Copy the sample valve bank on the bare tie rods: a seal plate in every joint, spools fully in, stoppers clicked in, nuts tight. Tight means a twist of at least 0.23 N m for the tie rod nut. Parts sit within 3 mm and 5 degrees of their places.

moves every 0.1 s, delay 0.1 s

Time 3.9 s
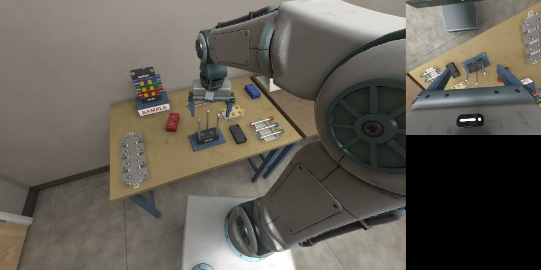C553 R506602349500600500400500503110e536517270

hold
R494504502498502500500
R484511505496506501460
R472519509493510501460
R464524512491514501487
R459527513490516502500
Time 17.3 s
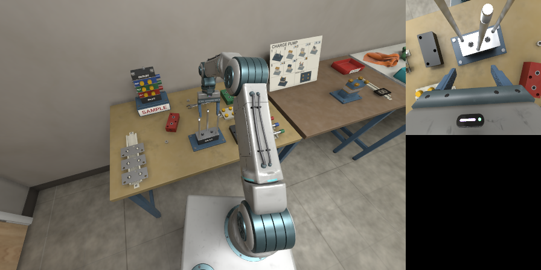C553 R507657400507593465402500479082e528562346

R478495503504466501500
R478495502503466501500
R477496501502466501500
R478497501501465500500
R477497500500465500500
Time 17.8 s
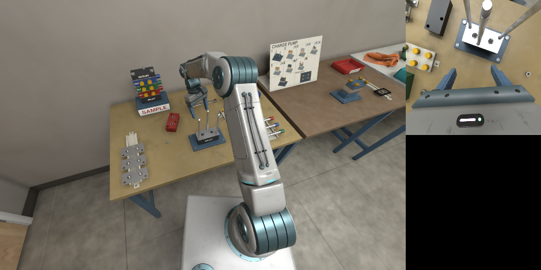C553 R495654401523595479432500427082e519560343

R477497500499466499500
R478497500499466498500
R477498499500466497500
R477498499500466496500
R477498499501466496500
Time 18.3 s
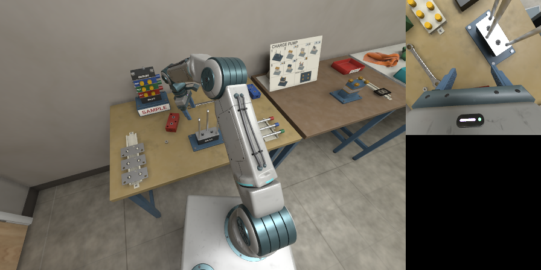C553 R483653401534594496488500401082e512559341

R477499499501466495500
R477500499502466494500
R476501498502466493500
R477502498503467493500e491495491
R477503499505467493500
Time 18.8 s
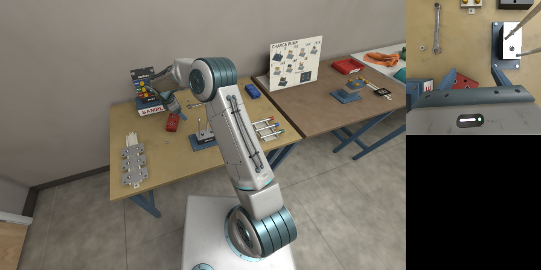C553 R471653401539590521547500412082e505557336

R477505499507467493500
R477506498508467493500
R478509498508467494500
R479510499510468495500
R482511499510471496500
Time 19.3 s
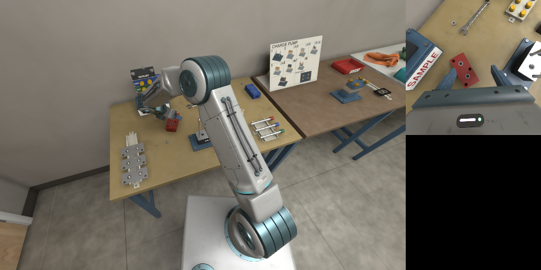C553 R460656400528581552588500453082e500553330

R485511499510475497500
R490510499508480498500
R493507499506486499500
R496504500503492500500
R499502501502496500500
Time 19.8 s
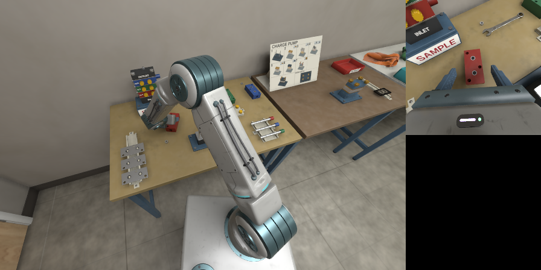C553 R453661400508571570599500488082e495552326

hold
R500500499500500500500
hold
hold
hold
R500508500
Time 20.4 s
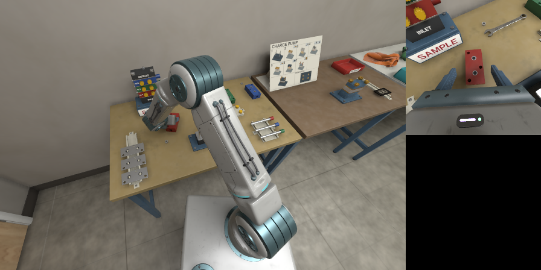C553 R453661400507571570600500490082e495552326

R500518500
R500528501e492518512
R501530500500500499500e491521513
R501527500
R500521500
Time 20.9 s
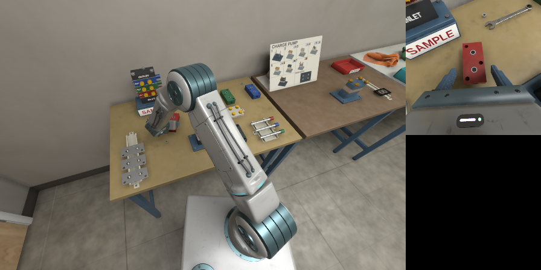C553 R453673400508571570600499490082e492558330

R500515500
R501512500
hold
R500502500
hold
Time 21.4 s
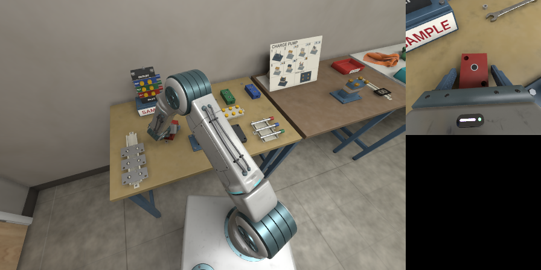C553 R453679400507571570600499490082e490564332

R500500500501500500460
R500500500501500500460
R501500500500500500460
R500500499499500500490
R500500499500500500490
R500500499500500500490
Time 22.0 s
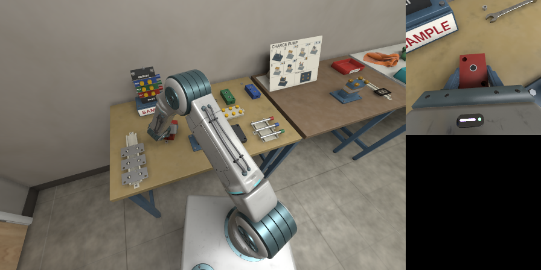C553 R453679400508570571599499490058e489564332

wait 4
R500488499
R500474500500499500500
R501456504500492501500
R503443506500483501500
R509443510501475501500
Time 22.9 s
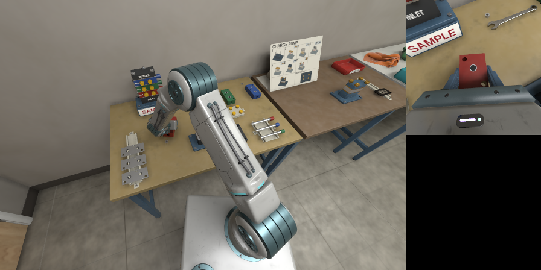C553 R454669400502571571600500498058e493558330

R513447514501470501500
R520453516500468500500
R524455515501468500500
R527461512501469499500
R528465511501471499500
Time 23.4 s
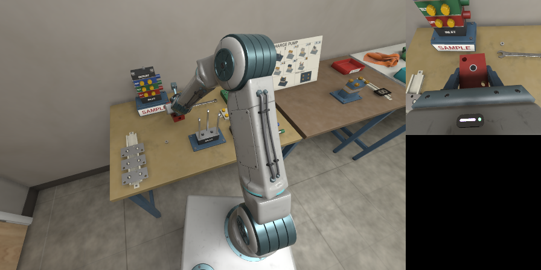C553 R461647407465571561587501549058e519541326

R530466512501471500500
R534465511501469500500e569510507
R539464511501468500500e554510502
R539465508501467501500e535508501
R541469503501467501500e520507502
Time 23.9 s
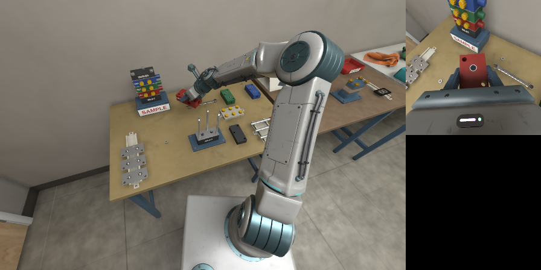C553 R478632412439571534549501587058e553543329

R544472499501467501500e509506504
R546477492501467500500e503507506
R545481486501468500500e499506507
R538487479501471501500e495503505
R529492475501475501500e492500503
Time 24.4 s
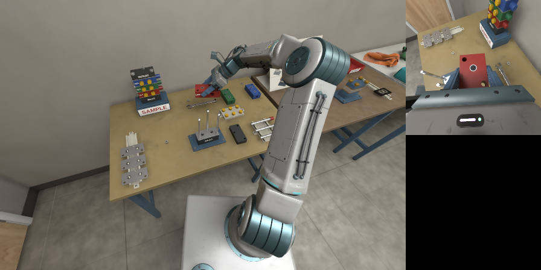C553 R501623409430571495493501600058e559547331

R519496476501481500500e492498501
R513496481501486500500e494498500
R507496487500491500500e496499500
Re498499500
hold
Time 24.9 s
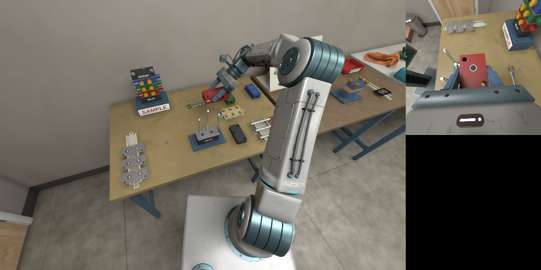C553 R508623399433571476467501594058e556546332

hold
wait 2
R501495499
R501495498
hold
hold
